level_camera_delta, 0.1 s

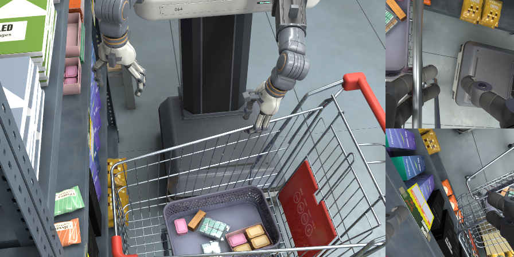R -201 940 1025, -3 100 1, 98 4 -21, 89, tips 0 -56 146, 12 50 147, -12 50 147. L 149 1081 1023, -37 92 9, -23 -19 95, 24, tips 0 21 145, 12 -22 147, -12 -18 146. Camera 1913, -1 73 68, 100 1 0

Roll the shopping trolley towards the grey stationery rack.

R527526477500518501490t500508500i500496500m500496500 L502499505500499500485t500500500i500519494m500500500
